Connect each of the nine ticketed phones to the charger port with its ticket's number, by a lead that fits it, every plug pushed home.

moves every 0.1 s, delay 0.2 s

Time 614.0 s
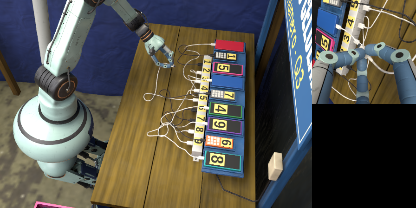C552 R517772529565570470436572527004t500494643i512503645m488503645e443660502

R542517520501488500500
R545517511501489500500
R545516503501490499500
R544516498501491499500
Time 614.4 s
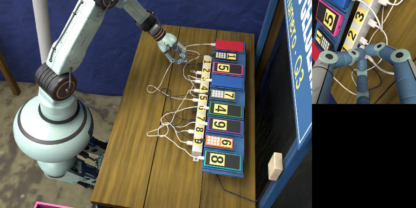C552 R535779537569570481432571517004t500494643i512503645m488503645e452669507

R539515495501493500500
R532512494500495500500
R526509494
R519506496
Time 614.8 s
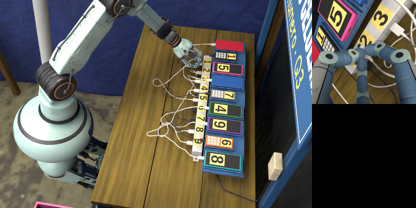C552 R549785536570570487431571511004t500494643i512503645m488503645e462677506

R510503497
R503501499
hold
hold
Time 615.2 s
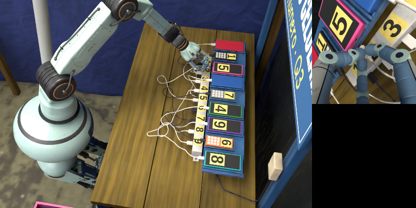C552 R554787535570570488431572510004t500494643i512503645m488503645e464679506

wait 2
R503500499501498502500
R506500498502497504500
R507500498502497504500
R506500498501498503500
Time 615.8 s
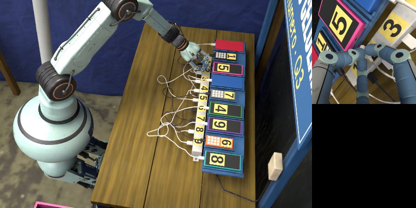C552 R555787535569571490429570510004t500494643i512503645m488503645e465679505

R504500499
R503500499
R504500499
R504500499
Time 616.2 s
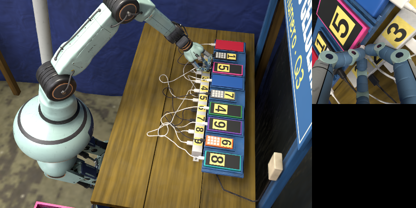C552 R558787534567574492427567509004t500494643i512503645m488503645e466679503

R503500500
hold
hold
hold
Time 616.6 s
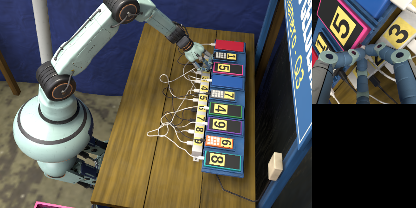C552 R558787534567574492427567509004t500494643i512504645m488503645e466680503

hold
R500500499
R499500499
hold
hold
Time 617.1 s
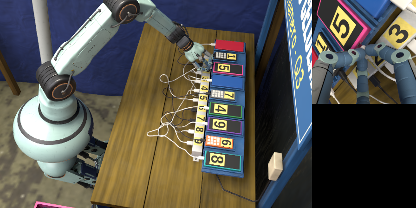C552 R558787534567574492427567509004t500494643i512503645m488503645e466679503

R502500500
R503500499
hold
hold
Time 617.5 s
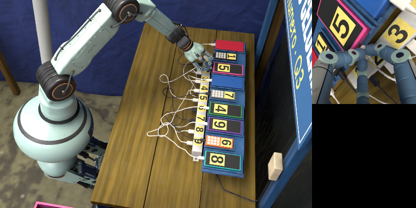C552 R558787534567574492427567509004t500494643i512504645m488503645e466679503

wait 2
R500500500
R499499500
hold
R501500500
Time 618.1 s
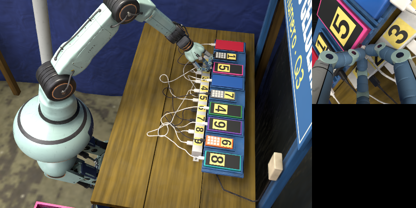C552 R558787534567574492427567509004t500494643i512503645m488503645e466679503

R502500500
R503500500
hold
hold
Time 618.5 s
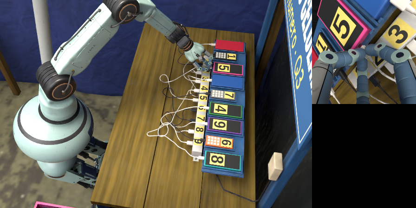C552 R558786534567574492427567509004t500494643i512503644m488503645e466679503

R500501500
R497501500
R496500501
R495500501
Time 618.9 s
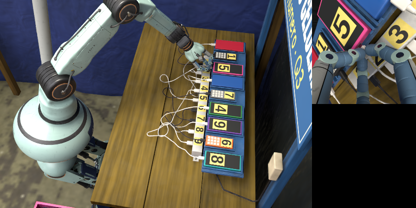C552 R558787534567574492427567509004t500494643i512503644m488503645e466679503

hold
hold
hold
hold
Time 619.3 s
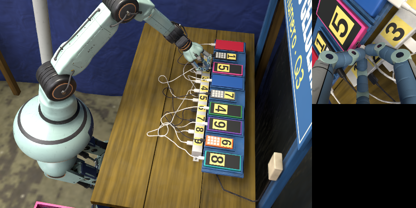C552 R556787534567574492427567509004t500494643i512503644m488503645e465679503

R501500500504499500500
R502500499508499500500
R503500498506499500500
R503501499
R503501500501500500500
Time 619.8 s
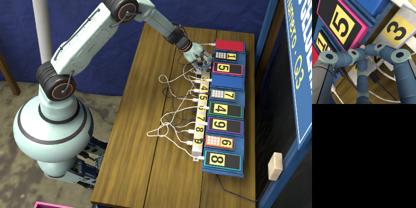C552 R557787534567574498427567513004t500494643i512503644m488503645e465678501

R504500499
hold
hold
hold
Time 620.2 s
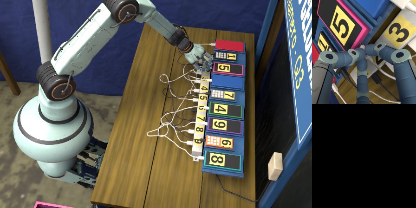C552 R558787534567574499427567513004t500494643i512503644m488503645e466678501

hold
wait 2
R499501501
R497501501
hold
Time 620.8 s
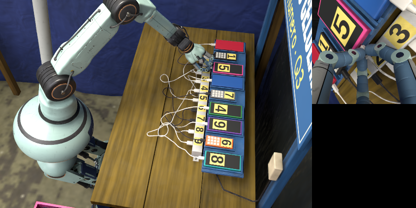C552 R558787534567574499427567513004t500494643i512503644m488503645e466678501

R500500500
R502501500
R503501500
hold
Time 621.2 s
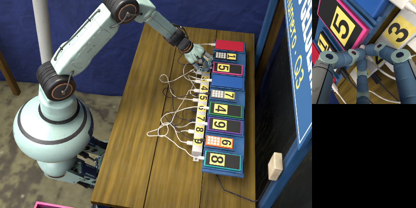C552 R558787534567574499427567513004t500494643i512503644m488503645e466678501

hold
R502500499t500502499i488497495m513497494
R503500499t500506496i483494490m518493489
R504500499t500507496i482493490m519493489
